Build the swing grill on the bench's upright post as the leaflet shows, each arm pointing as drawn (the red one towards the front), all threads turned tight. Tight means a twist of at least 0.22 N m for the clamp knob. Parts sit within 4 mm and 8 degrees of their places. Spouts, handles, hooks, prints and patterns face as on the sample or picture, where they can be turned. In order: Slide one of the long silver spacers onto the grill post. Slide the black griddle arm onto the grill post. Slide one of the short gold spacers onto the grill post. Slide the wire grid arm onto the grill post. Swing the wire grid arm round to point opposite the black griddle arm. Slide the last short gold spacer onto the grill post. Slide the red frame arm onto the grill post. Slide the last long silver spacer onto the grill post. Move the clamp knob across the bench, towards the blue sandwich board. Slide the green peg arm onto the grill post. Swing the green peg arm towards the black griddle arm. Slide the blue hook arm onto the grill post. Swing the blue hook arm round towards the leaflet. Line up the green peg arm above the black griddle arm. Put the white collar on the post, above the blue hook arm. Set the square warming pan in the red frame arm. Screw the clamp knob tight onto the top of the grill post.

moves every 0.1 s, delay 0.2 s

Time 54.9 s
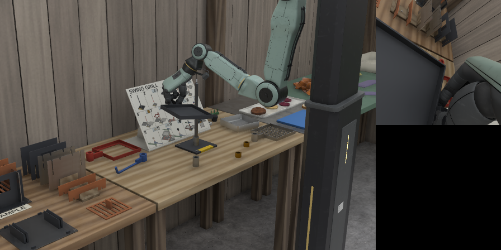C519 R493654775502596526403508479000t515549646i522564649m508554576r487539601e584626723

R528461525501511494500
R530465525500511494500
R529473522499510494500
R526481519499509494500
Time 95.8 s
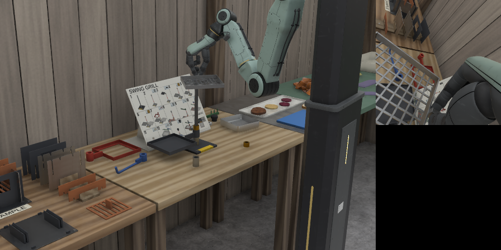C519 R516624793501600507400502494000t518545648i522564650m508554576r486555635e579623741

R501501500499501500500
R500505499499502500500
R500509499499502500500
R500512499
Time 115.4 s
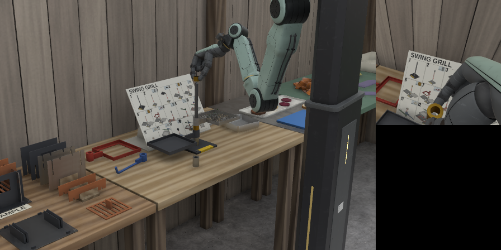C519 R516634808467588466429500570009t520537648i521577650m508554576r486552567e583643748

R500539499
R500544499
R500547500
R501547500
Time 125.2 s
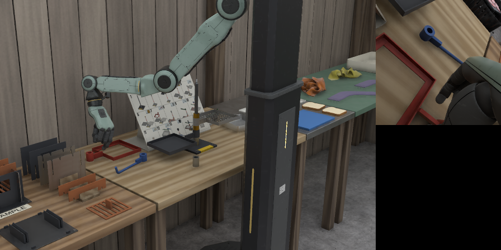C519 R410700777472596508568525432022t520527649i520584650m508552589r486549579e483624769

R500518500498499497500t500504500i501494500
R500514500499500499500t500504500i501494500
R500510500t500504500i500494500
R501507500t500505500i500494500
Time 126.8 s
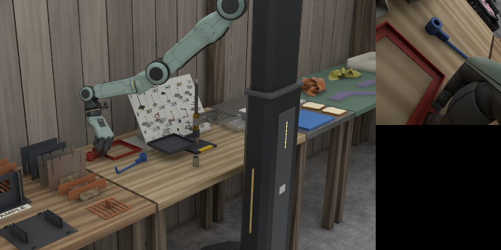C519 R410710777476597504570521431000t520543648i522563649m508552585r486549575e476617772

Rm500500496r500501497
Rm500500496r500501497
hold
Rm500501497r500501497
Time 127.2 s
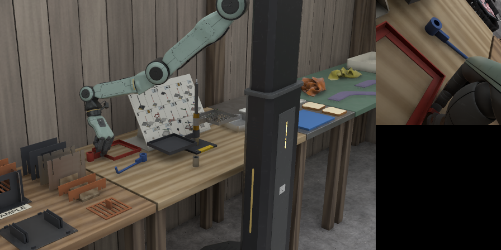C519 R410710777476597504570520431000t520543648i522563649m508552580r486550571e476617772

hold
hold
R500499501m500501498r500501498
hold
hold
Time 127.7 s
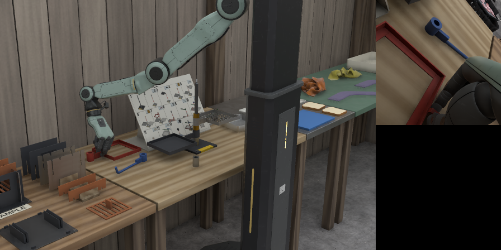C519 R410710777476597504570520431000t520543648i522563649m508554576r486551568e476617772

hold
Ri507465480r500499507
hold
Rr500499507
Rr500500508
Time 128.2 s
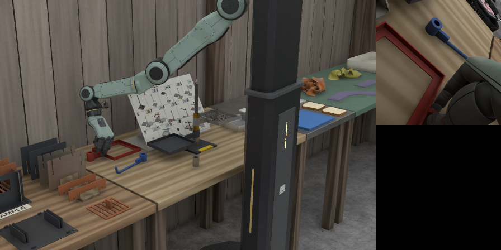C519 R410710777476597504570520431000t520543648i522563649m508554575r486551571e476617772

Rr499500508
Rr499501508
Rr500502508
Rr500501507
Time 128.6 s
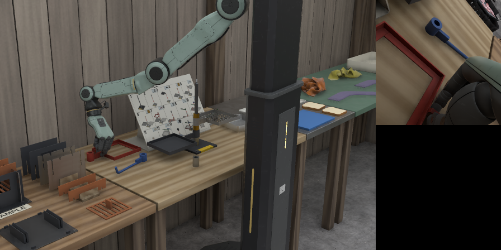C519 R410710777476597504570520431000t520543648i523563649m508554575r486550581e476617772

hold
hold
Rr501496502
Rr500498504
Rr500499505
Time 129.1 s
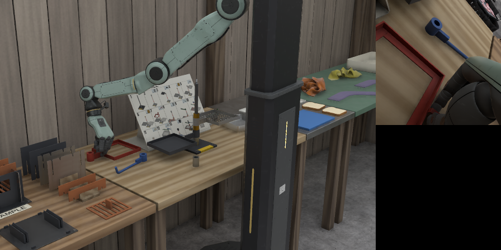C519 R410710777476597504570520431000t520543648i523563649m508554575r485551589e476617772

Rr500500505
Rr500499505
Rr500499504
Rr500499504
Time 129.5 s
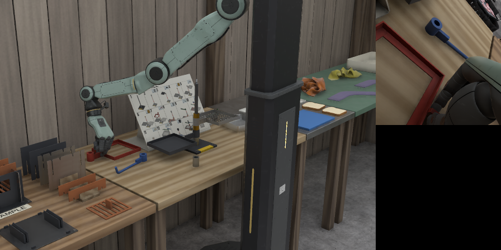C519 R410710777476597504570520431000t520543648i523563649m508554575r486548596e476617772

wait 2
Rr500499504
Rr500499504
Rr500499504
Rr500499505
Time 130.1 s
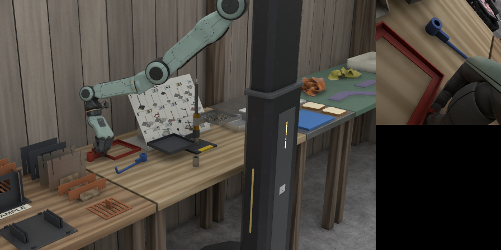C519 R410710777476597504570520431000t520543648i523563649m508554575r486547603e476617772

hold
Rr500500505
Rr500500505
hold
hold
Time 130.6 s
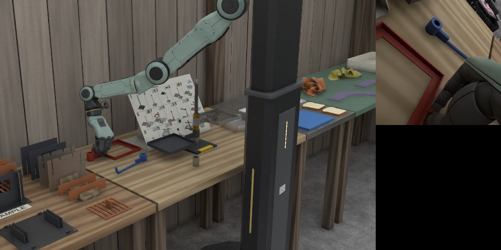C519 R410710777476597504570520431000t520543648i523563649m508554575r486546608e476617772

Rr500501505
hold
Rr500501505
Rr500501505
Rr500501505
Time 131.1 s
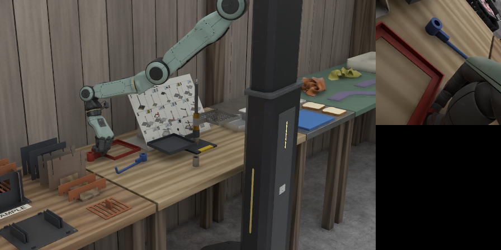C519 R410710777476597504570520431000t520543648i523563649m508554575r486547616e476617772

Rr500501505
hold
hold
hold
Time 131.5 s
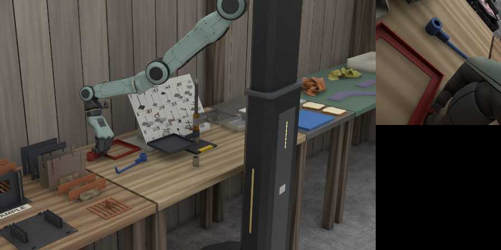C519 R410710777476597504570520431000t520543648i523563649m508554575r486548624e476617772

R500498500
R500497500
R500494500
R500491500
R499488500502500501500
R500485500
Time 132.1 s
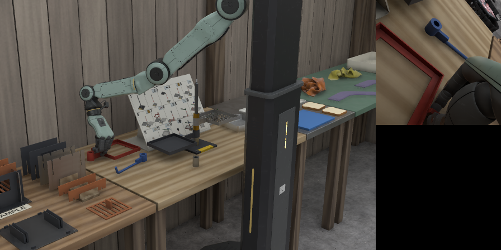C519 R410709777476597504570520431000t520543648i523564649m508554575r486548624e477618772

R501484499503500502500
R501484499504500502500r500502505
R501486499
R500488500503501500500r500504506
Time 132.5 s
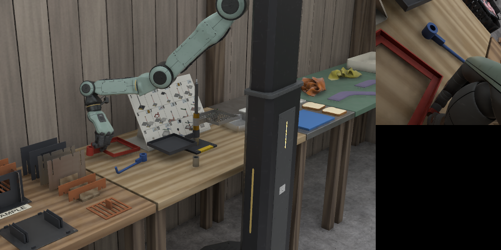C519 R410703777473596507569524432000t520543648i523564650m508554575r486548623e482623769

R500491500r499505506
R501494500502500500500r499506506
R500496500r498507507
hold
